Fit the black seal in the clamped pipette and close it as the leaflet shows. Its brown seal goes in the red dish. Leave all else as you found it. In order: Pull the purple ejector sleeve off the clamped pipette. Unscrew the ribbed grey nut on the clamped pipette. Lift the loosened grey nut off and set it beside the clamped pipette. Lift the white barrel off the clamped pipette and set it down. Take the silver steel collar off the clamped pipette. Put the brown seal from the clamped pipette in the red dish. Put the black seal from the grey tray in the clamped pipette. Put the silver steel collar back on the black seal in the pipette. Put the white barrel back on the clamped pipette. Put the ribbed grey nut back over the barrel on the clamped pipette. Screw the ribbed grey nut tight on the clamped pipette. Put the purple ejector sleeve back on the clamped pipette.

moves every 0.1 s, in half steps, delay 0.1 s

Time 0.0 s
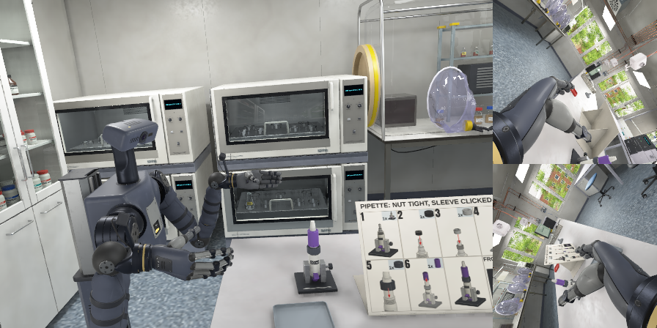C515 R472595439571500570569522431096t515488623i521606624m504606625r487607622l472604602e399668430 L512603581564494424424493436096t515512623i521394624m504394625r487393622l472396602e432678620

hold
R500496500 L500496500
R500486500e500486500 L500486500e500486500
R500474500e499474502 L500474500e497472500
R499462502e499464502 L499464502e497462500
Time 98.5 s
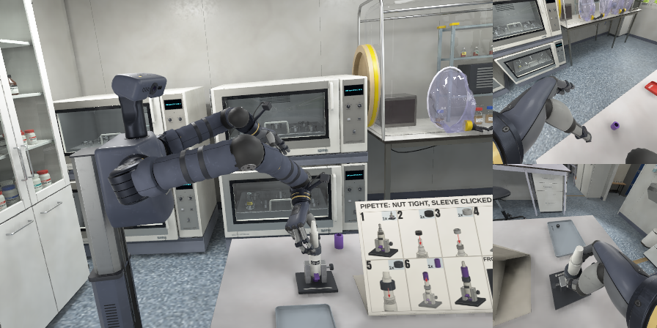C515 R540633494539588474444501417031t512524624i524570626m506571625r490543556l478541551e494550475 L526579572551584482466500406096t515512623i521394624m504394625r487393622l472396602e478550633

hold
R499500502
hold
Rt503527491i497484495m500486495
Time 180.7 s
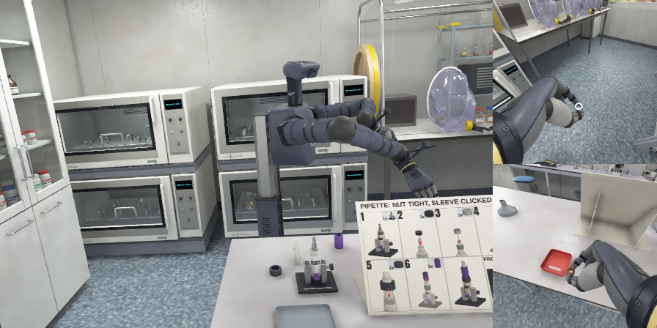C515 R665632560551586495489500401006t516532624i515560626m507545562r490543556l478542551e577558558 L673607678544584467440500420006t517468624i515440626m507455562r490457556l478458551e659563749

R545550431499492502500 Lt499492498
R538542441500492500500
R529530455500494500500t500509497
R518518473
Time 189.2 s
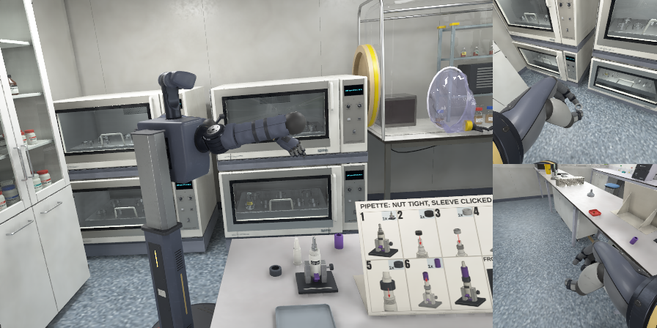C515 R553608683538585537569500428020t515522624i515572625m506543574r490540566l478539560e543557609 L445608766542584535564500423006t515468624i515440626m507455562r490457556l478458551e380563772

B435495577
B437495575
B438495574
B440495572
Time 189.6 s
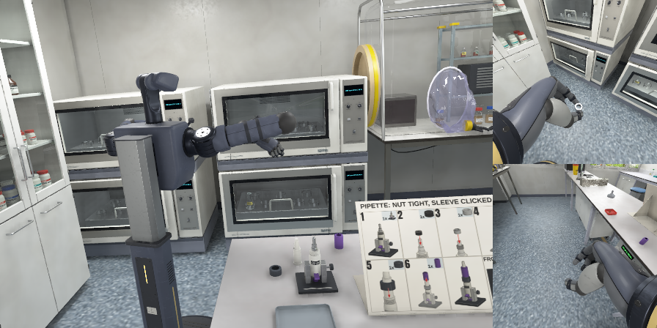C515 R523608692527585546586500449020t515522624i515572625m506543574r490540566l478539560e532557619 L397608743531584545583500444006t515468624i515440626m507455562r490457556l478458551e327563725

B443495568
R503500500 B446496564
L504500501 B448496559
B451497557
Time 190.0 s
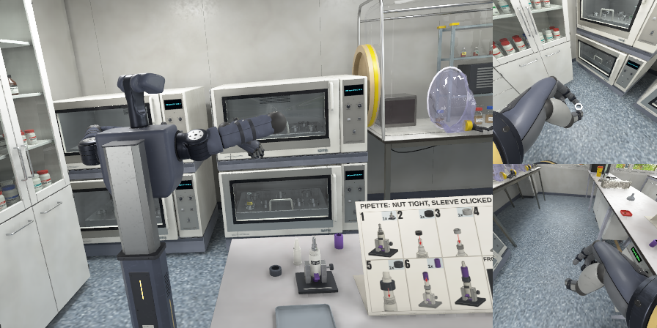C515 R498608694517585550595500469020t515522624i515572625m506543574r490540566l478539560e523557625 L364608716520584551593500463006t515468624i515440626m507455562r490457556l478458551e301563684

B454497553
B457497549
B460498544
B464498538
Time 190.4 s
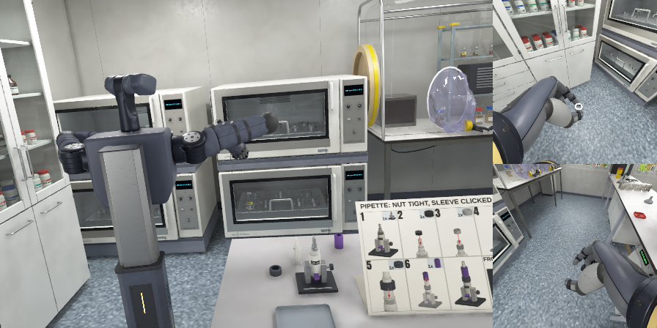C515 R481607692509585552599500484020t515522624i515572625m506543574r490540566l478539560e517557627 L346607694512584553597500477006t515468624i515440626m507455562r490457556l478458551e289563656

R503502500 L503500502 B467498535
B471499531
R502500501 B475499524
R502500501 B479499520
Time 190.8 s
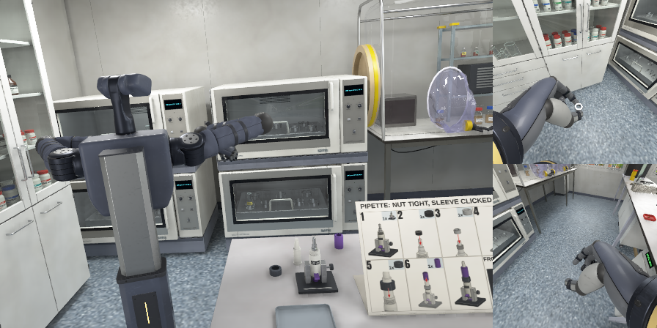C515 R467607687502585553600500496020t515522624i515572625m506543574r490540566l478539560e510557628 L333607672505584555599500490006t515468624i515440626m507455562r490457556l478458551e280563623

B483499517
R502502501 L502500504 B487500512
B491500509
L502500501 B496500505
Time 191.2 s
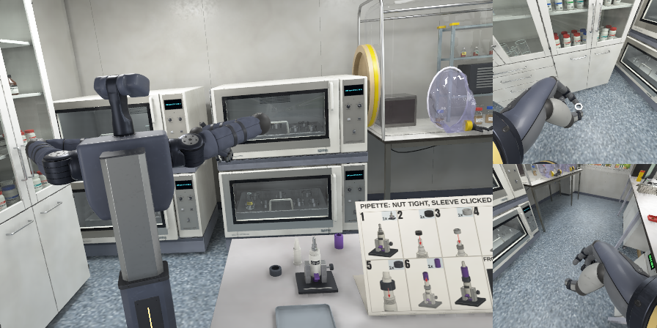C515 R463608684500585553600500501020t515522624i515572625m506543574r490540566l478539560e509557627 L329607664503584555600500494006t515468624i515440626m507455562r490457556l478458551e279563613

hold
hold
hold
hold
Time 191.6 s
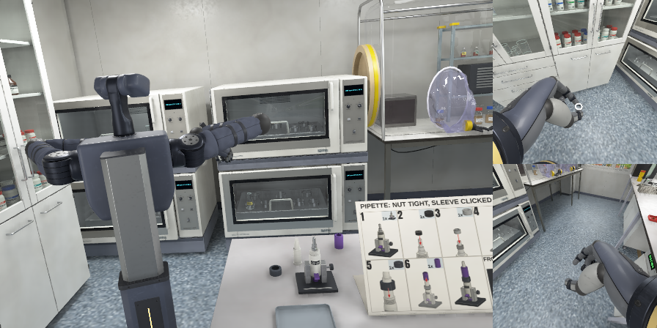C515 R463608684500585553600500501020t515522624i515572625m506543574r490540566l478539560e509557627 L329607664503584555600500494006t515468624i515440626m507455562r490457556l478458551e279563612

hold
R501498498
hold
hold
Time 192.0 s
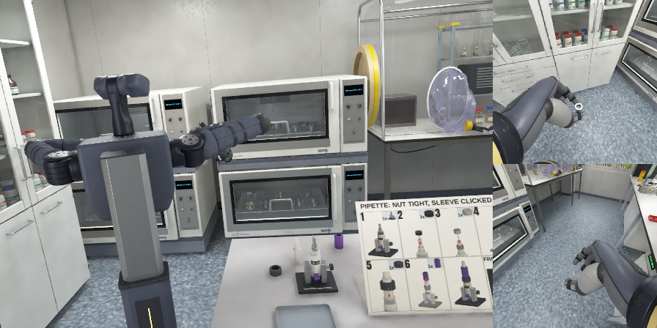C515 R463608684499585553600500501020t515522624i515572625m506543574r490540566l478539560e509558627 L329607663503584555600500495006t515468624i515440626m507455562r490457556l478458551e279563612

hold
hold
B500500499
B500500495
B500500489
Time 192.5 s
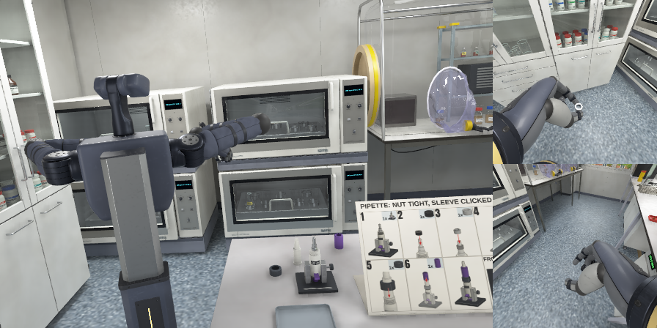C515 R463608684500585553600500501020t515522624i515572625m506543574r490540566l478539560e509558626 L329607663503584555600500494006t515468624i515440626m507455562r490457556l478458551e279563612

B500500482
B500500476
R503500500 B500500470
L503500500 B500500465
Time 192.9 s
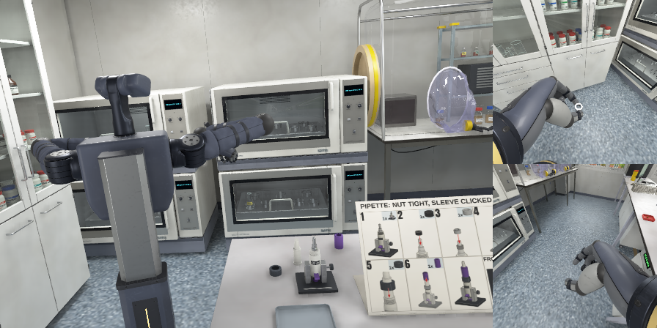C515 R471608680503585553600500495020t515522624i515572625m506543574r490540566l478539560e512557621 L336607667506584554599500489006t515468624i515440626m507455562r490457556l478458551e282563618

R501500498 B500500460
R501500498 B501500455
B501500450
B500500445
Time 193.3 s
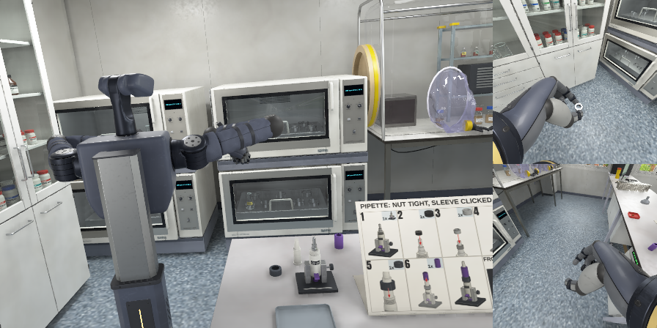C515 R490608667511585552598500480020t515522624i515572625m506543574r490540566l478539560e523558601 L355607674514584553597500474006t515468624i515440626m507455562r490457556l478458551e295563635

R501500498 B500500440
L501498498 B500500436
B500500433
B500500429
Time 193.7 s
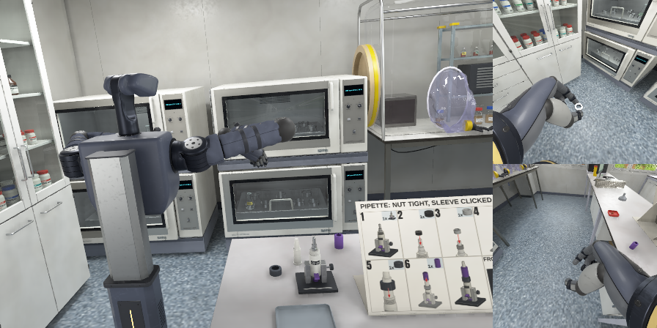C515 R509608649519585549593500464020t515522624i515572625m506543574r490540566l478539560e529558582 L376607679523584550591500458006t515468624i515440626m507455562r490457556l478458551e308563648

B500500425
B500500423
L501500498 B500500421
B500500419
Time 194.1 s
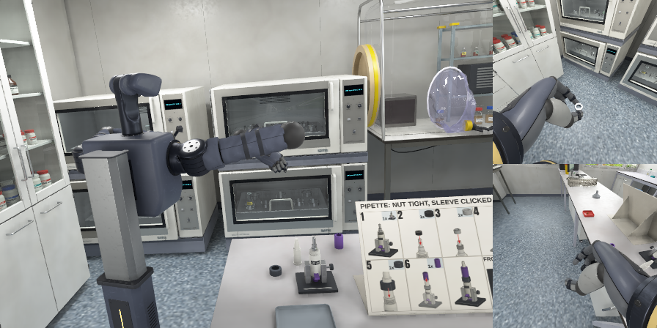C515 R529608619530585544583500444020t515522624i515572625m506543574r490540566l478539560e533558550 L407607680533584543579500438006t515468624i515440626m507455562r490457556l478458551e333563665

B500500418
R500498497 B501500417
B501500416
R500500500 L500498500 B500500416
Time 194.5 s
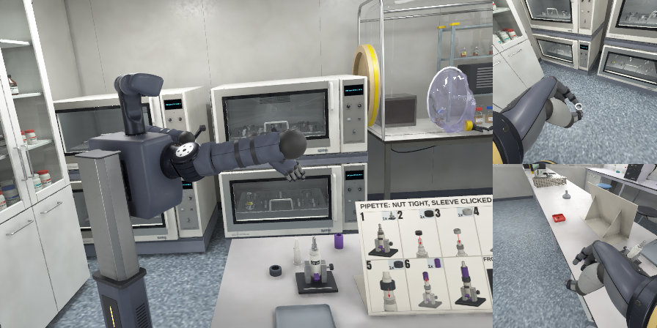C515 R543608578541585533563500422020t515522624i515572625m506543574r490540566l478539560e526558506 L444608670544584532558500418006t515468624i515440626m507455562r490457556l478458551e372563678

B500500417
B500500417
B500500418
B500500420
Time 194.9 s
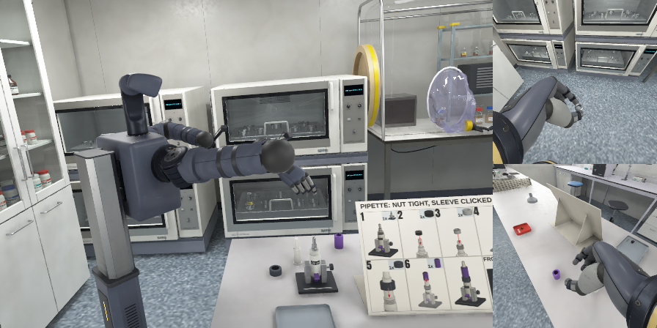C515 R546608539548585522541500409020t515522624i515572625m506543574r490540566l478539560e511558474 L473607653551584520535500406006t515468624i515440626m507455562r490457556l478458551e406563679

B500500422
B500500425
B501500428
B501500431
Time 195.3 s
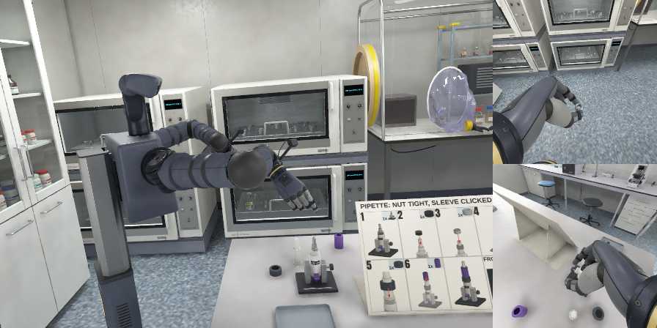C515 R540608508552585512522500402020t515522624i515572625m506543574r490540566l478539560e496558454 L493607635554584509515500401006t515468624i515440626m507455562r490457556l478458551e428563674

B500500435
B500499439
L497500500t500496499i501507498m500500501l500500501 B500499443
R499498502 Lt500498499i501505498m500501503r500501502l501501502 B500499448
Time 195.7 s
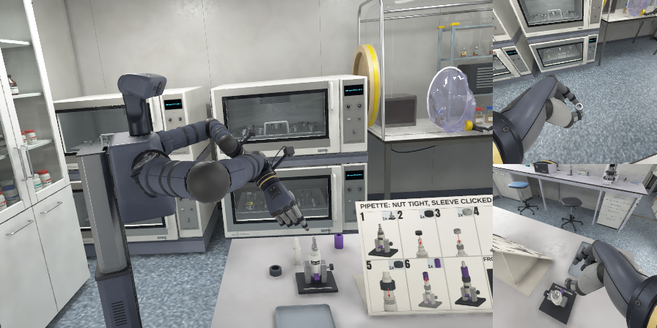C515 R528608477553585500500500400020t515522624i515572625m506543574r490540566l478539560e469558432 L509607611555584497494500400006t515468624i515440626m507455562r490457556l478458551e458563662

L499500502m500501504r500501503l501501503 B500499453
R500500503 Lt501496499i501504499 B500499458
Li500503499m499500502r500500502 B500499463
L499500502 B500499469
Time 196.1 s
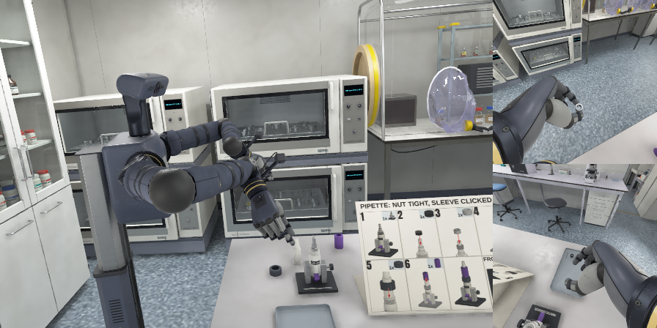C515 R517608460553585493487500401020t515522624i515572625m506543574r490540566l478539560e454558423 L516607595554584490480500402006t515469624i516440625m507456566r490458559l479459554e473563653

B500499475
B500499481
R500498503 L500500503 B500499487
R502498504 L499500504t500496499m500500501r500501501l500501501 B500499493
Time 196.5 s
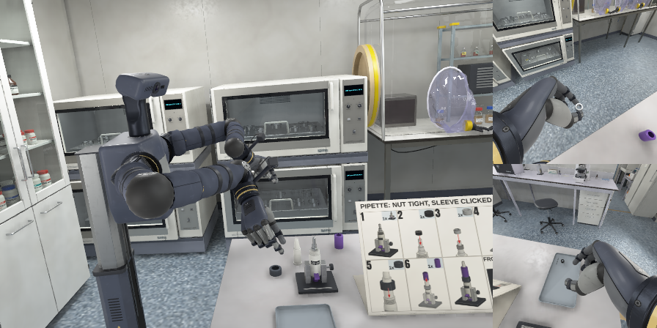C515 R512608453552585490481500402020t515522624i515572625m506543574r490540566l478539560e447558420 L519607588553584487475500403006t515469624i516440625m506456567r490458560l479459554e478563648

hold
hold
hold
hold
R502514484500492500500 B500500500
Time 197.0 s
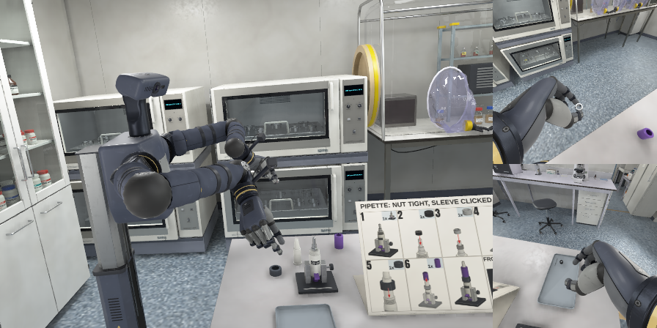C515 R511607452552585490480500402020t515522624i515572625m506543574r490540566l478539560e446558419 L519607588553584486474500403006t515469624i516440625m506456567r490459561l478460555e479563647

R505532466500482500500
R507548450500474500500
R510558440500468500500
R511562436501464498500
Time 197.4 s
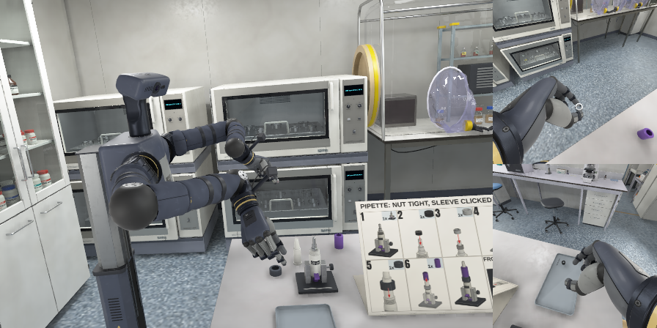C515 R513616444552585497495500400020t515522624i515572625m506543574r490540566l478539560e432566414 L519607588553584486474500403006t515469624i516440625m506456567r490459561l478460555e479563647

R510562434501464498500
R510562434498464499500e417534490
R512562434498464499500
R512562434498464499500
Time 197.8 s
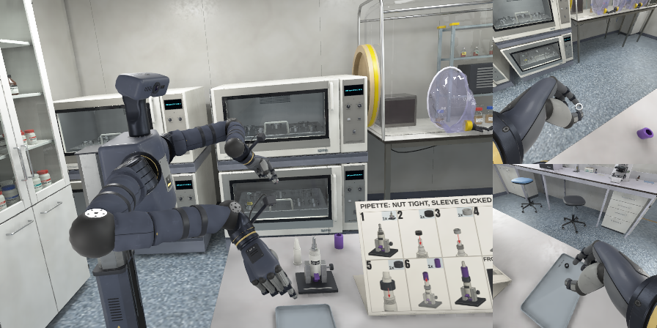C515 R515628432552585510519500402020t515522624i515572625m506543574r490540566l478539560e417573412 L519607588553584486474500403006t515469624i516440625m506456567r490459561l478460555e479563647

R512562434501464498500
R512562434501464498500
R512556438500466500500
R507544450498474499500
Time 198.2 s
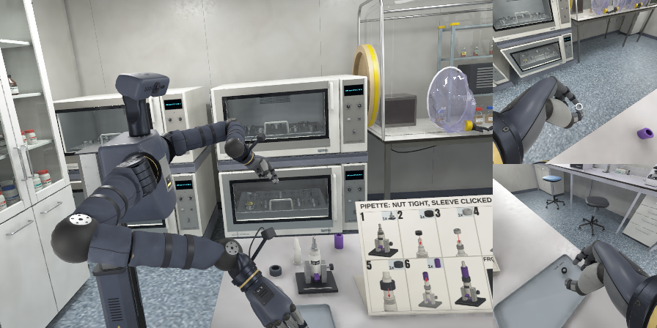C515 R518643417546585526548501412020t515522624i515572625m506543574r490540566l478539560e410575412 L519607588553584486474500403006t515469624i516440625m506456567r490459561l478460555e479563648

R507530465500482497500
R503516482
R501504496500498500500
R500500500
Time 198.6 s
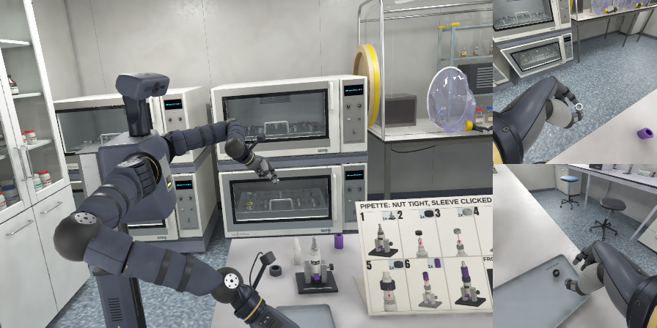C515 R519649411544585531558500418020t515522624i515572625m506543574r490540566l478539560e411574412 L519607588553584486474500403006t515469624i516440625m506456567r490459561l478460555e479563647

hold
R502502501
R512518507
R524536515
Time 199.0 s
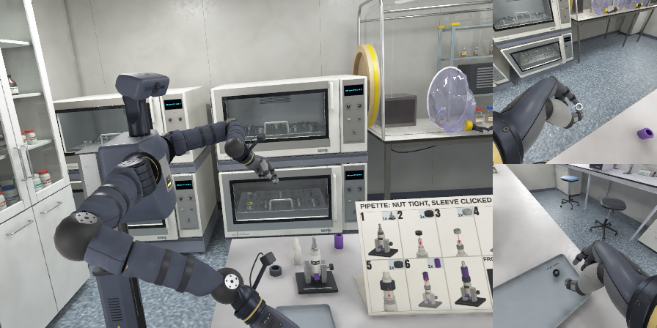C515 R520650411544585531557500418020t515522624i515572625m506543574r490540566l478539560e414574412 L519607588553584486474500403006t515469624i516440625m506456567r490459561l478460555e479563647

R530540520
R530536520
R527524521
R521514519e532504507
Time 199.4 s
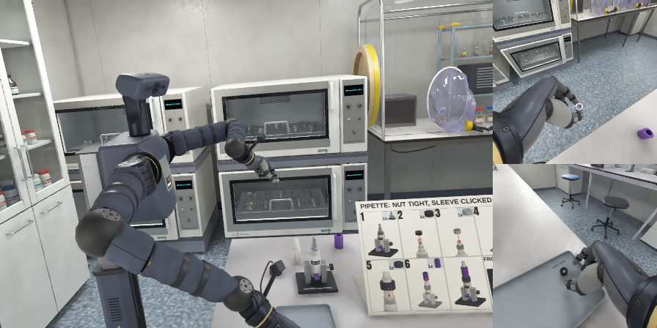C515 R526658415543585531558500418020t515522624i515572625m506543574r490540566l478539560e426573413 L519608588553584486474500403006t515469624i516440625m506456567r490459561l478460555e479563647

R512508511e516506505
Re506502502
hold
hold
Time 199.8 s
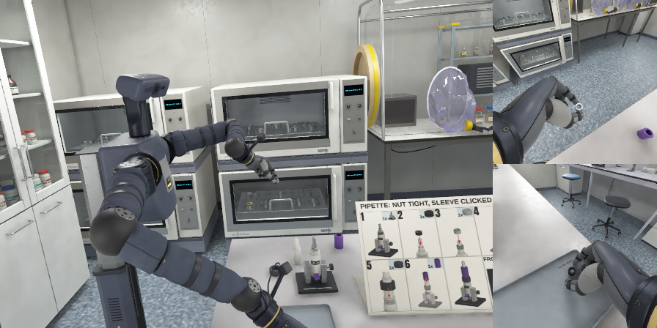C515 R528659417544585531557500418020t515522624i515572625m506543574r490540566l478539560e428573413 L519607588553584486474500403006t515469624i516440625m506456567r490459561l478460555e479563647

Rt500504500i500496500
Rt500505500
Ri500495500
Rt500504500i500495500
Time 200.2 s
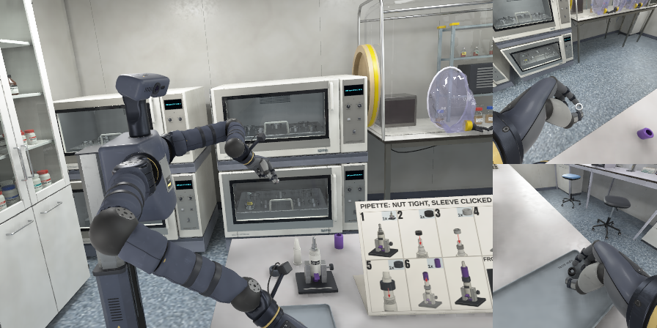C515 R528659417544585531557500418015t515526624i515569625m506543574r490540566l478539560e428573413 L519607588553584486474500403006t515469624i516440625m506456567r490459561l478460555e479563647

Rt500504500i500495500
Rt500504500i500495500
Rt499504500i500495500
Rt499504500i500495500
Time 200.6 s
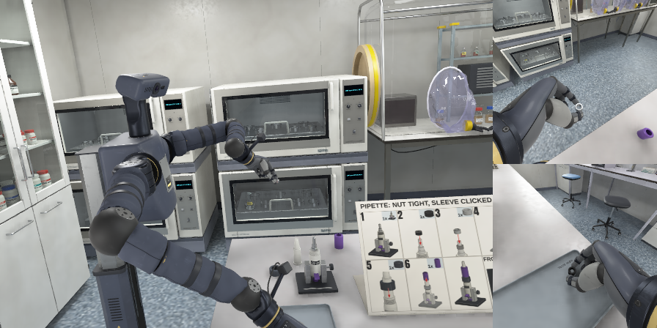C515 R528659417544585531557500418007t515531625i516563626m506543574r490540566l478539560e428573413 L519607588553584486474500403006t515469624i516440625m506456567r490459561l478460555e479563647

R500498500t500501500i500498500
R500488500t501506498i501493498m500500499l501500499
R500474500t502512496i502488496m500500497r500500497l501500497
R500456507t501516494i502485494
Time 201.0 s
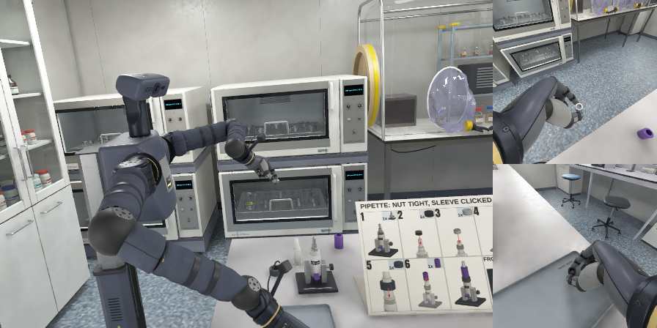C515 R528657417544585531557500418005t516532624i516561626m506544573r490540565l479539559e426573413 L519607588553584486474500403006t515469624i516440625m506456567r490459561l478460555e479563647

R500442520500502500500t501515495m500500497r500500497l501500497
R502436544500508500500t501516495i503485495m500500497r500500497l501500497
R502436567500512500500m500500497
R502438577500514500500m500500497r500500497l500500498
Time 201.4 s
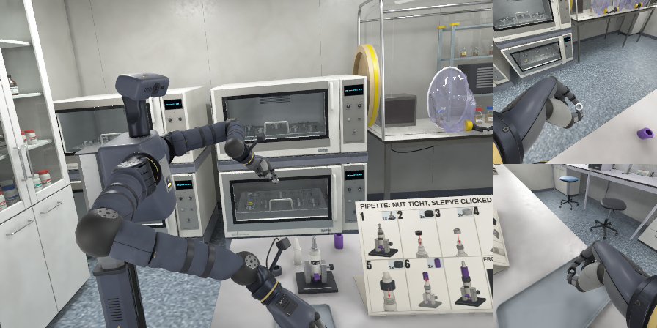C515 R529643426545585528553500415004t516533624i517560625m506544569r490540561l479539555e422573413 L519607588553584486474500403006t515469624i516440625m506456567r490459561l478460555e479563647

R502438580500514500500t501515495m500500497r500500497l500500498
R503440582500514500500
R504442584500514500500m500500497r500501498l500501498
R504448588500516500500
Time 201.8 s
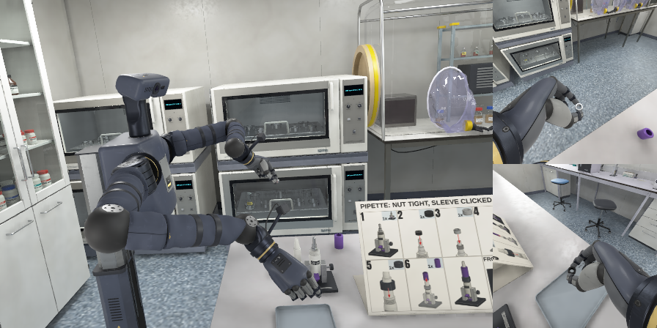C515 R529630444548585523543500410004t516533624i517560626m506544566r490540558l479539553e429571413 L519607588553584486474500403006t515469624i516440625m506456567r490459561l478460555e479563647

R504454591500516500500m500500497
R505462596500516500500m500501498r499501499l500501499
R505472599502518501500
R504484601502518501500e609470555
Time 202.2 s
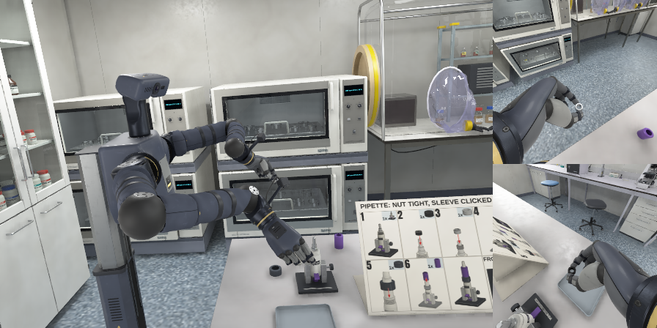C515 R530621464551584516531500405004t516533624i517560626m506545563r490542557l478541551e448566420 L519607588553584486474500403006t515469624i516440625m506456567r490459561l478460555e479563647

R505492602499518502500r500501499l500501500e612468567
R505494599499518502500e608476579
R503500595500516500500e594488581
R501502578500514500500
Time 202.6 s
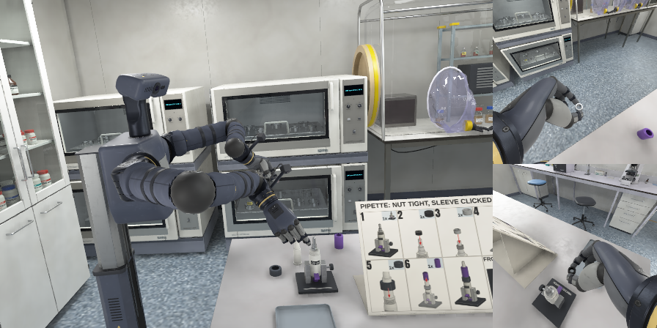C515 R531620486553585509518500402004t516533624i517560626m506545563r490542556l478542551e471561436 L519607588553584486474500403006t515469624i516440625m506456567r490459561l478460555e479563647

R501500556500510500500
R501498528
hold
R500500497502500501500t502515495r500501499
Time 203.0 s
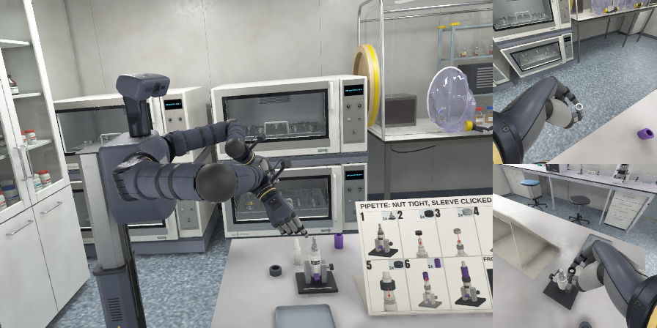C515 R531620493553585507513499401004t516533624i517560626m506545563r490542556l478542551e478561443 L519608588553584486474500403006t515469624i516440625m506456567r490459561l478460555e479563647

hold
hold
R518502503502500501500
R531504506503500502500
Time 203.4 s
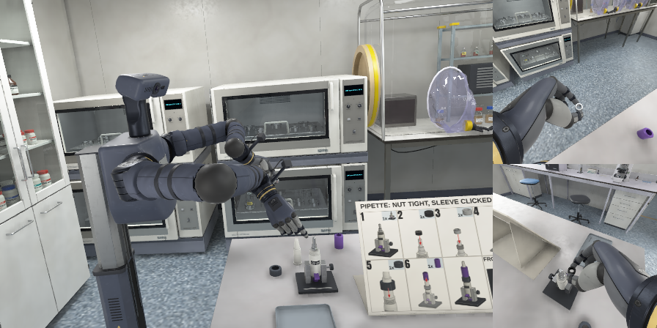C515 R533620493552585507513501401004t516533624i517560626m506545563r490543556l478542551e478561443 L519607588553584486474500403006t515469624i516440625m506456567r490459561l478460555e479563647

R534506505503500502500
R528508503503500502500
R516512502
R504516501
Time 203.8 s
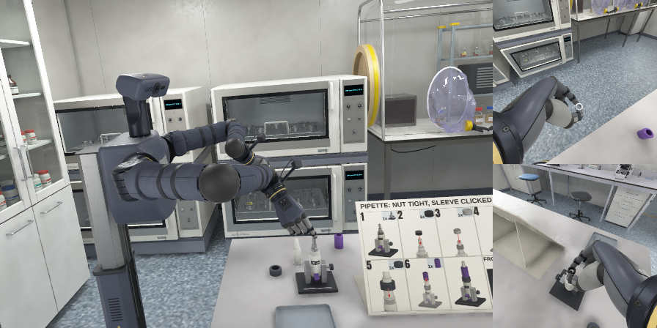C515 R539622494551586509513503401004t516533624i517560626m506545563r490543556l478542551e480562445 L519607588553584486474500403006t515469624i516440625m506456567r490459561l478460555e479563647

R500522500
R498526499t503515495
R499526502 Lt501495499
R502520501
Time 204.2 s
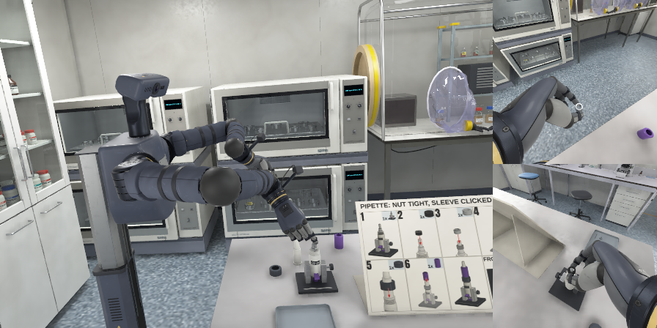C515 R539627494551586509513503401004t517533624i517561626m506545563r490543556l478542551e480565446 L519607588553584486474500403006t515469624i516440625m506456567r490459561l478460555e479563647

hold
R500502500
hold
hold
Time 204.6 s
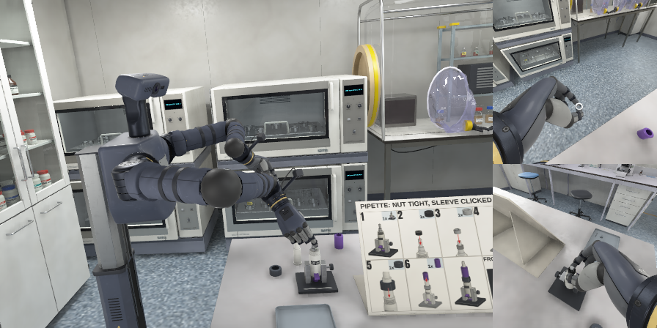C515 R539628494551586509513503401004t517533624i517561626m506545563r490543556l478542551e480566446 L519607588553584486474500403006t515468624i515439625m506456568r490459561l478460555e479563647

Rt500507498i500492497 Li501505499
Rt499500500i500499500 Lt501495499r500499499l501499499
Rt500498500i500501500 Lm500500499
Rt500497500i500503500
Rt500497500i500504500
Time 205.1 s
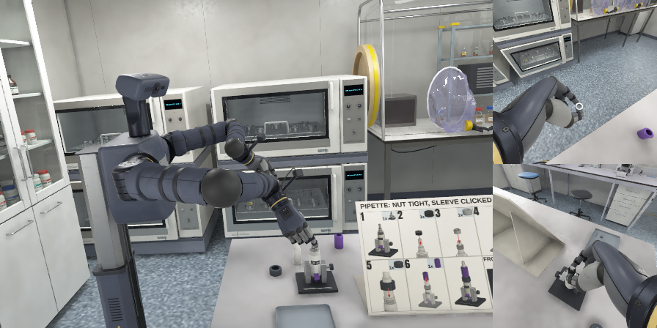C515 R539628494551586509513503401007t516531624i517562626m506545563r490543556l478542551e480566446 L519607588553584486474500403005t516468624i516439626m506456567r490458560l479459554e479563647

Rt500493500i500508500m500500502r500499502l500499501
Rt499493500i499507500m500499505r500496503l500500503
Rt499494500m500500506r500499505l500499503
Rm500500506r500499504l501497504
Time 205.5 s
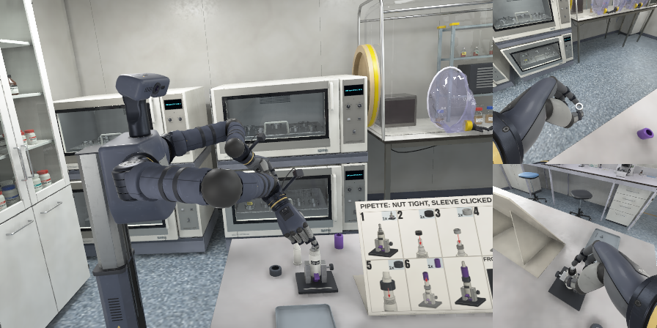C515 R539628494551586509513503401016t516525624i516569626m506544565r490541557l478541552e480566446 L519607588553584486474500403005t516468624i516439625m506456567r490458560l479459554e479563647

Rm500500506r500501505l501498505
R487496498m500500502r500499505l500500503 L501502488500504500500
R463490492m500500502l500501503 L507504468498512499500
R452486471m500500502r500500502 L514508442498520499500
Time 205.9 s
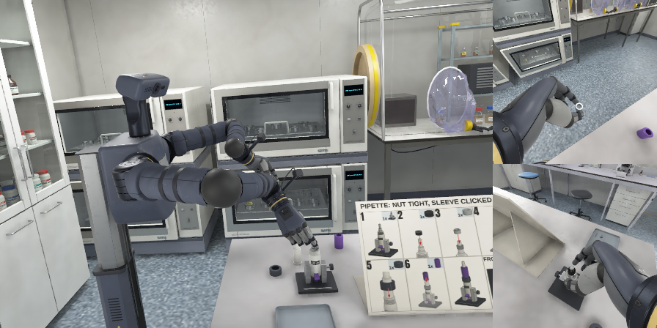C515 R537628494551586509513503401020t516522624i516571626m506544572r490540564l478539558e479565444 L519608586552584485471500404005t516468624i516439625m506456567r490458560l479459554e480564646

R459488439498502499500m500500502r500500501 L518512420498528499500e521500456
R475496413498506499500l501499501 L520514407498532496500e522498451
R491502403498506499500m500500501 L523512404498532496500t500493498i500507498m500500499r500500499l500500499e521500453
R501504400498506499500 L524514405497534498500t500492498i501508498m500500498r500500498e518504453
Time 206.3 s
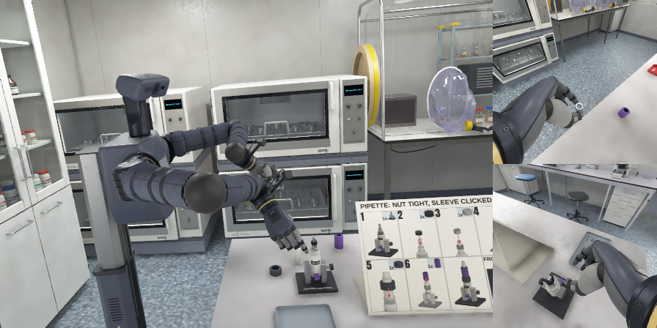C515 R529626482552585508511502401020t516522624i516571626m506544574r490540566l478539559e470565434 L523610570550583474455500411005t516468624i516439625m506456567r490458560l479459554e484564638

R503506400498506496500 L524514408497534498500t500491497i501509497m500499497r500499497l500499498
R503508400498506496500 L522514409497534498500t501490497i502510497
R502510401498506496500 L523514407497534498500t501490497i502510496e512508454
R502508411 L524514405497534498500m500500499r500500499l500500499e511506453
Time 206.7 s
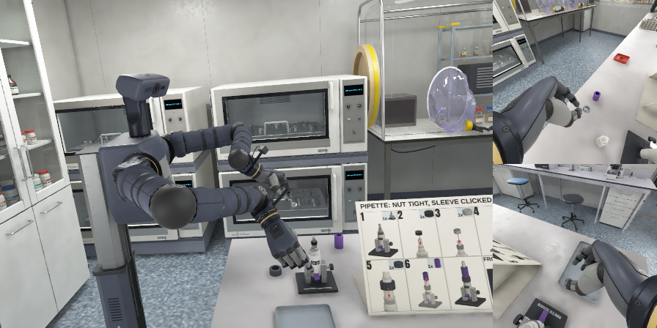C515 R530627459553584504507501400020t516522624i516571626m506544574r490540566l479539560e455567423 L527613549543582461434499425000t516461622i517447623m506455564r490457557l478458552e487566627

R500506430498504499500 L524514405497534498500t499505503i499495503m500502511r500503509l501503508e509514454
R500504457 L524514405495534496500t499503503i499496503e508516453
R501502486 L524514408495534496500t499501502i499498502e506514452
L523514410497534498500t500496500i500504500l500500502e505514451
